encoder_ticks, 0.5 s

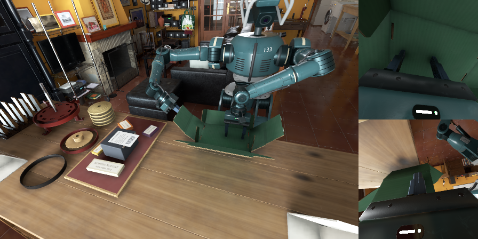R joints 94 73 -110 89 -34 69 -94, 436 -297 920, -2 78 -62, -100 -2 1, 0. L joints 104 3 -118 85 -79 64 -101, 467 -28 866, 11 0 -99, 3 -100 0, 66. Torso joints 353. Base. Camera 1153 -19 1450, -74 -32 -59, -35 93 -6
3120,2880,799,3065,1659,2836,984,0,3230,2086,704,3016,1152,2772,896,66,353,0,0,2048

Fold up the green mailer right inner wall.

3200,2752,744,3142,1527,2716,1195,0,3217,2083,697,3013,1145,2761,894,66,351,0,0,2048
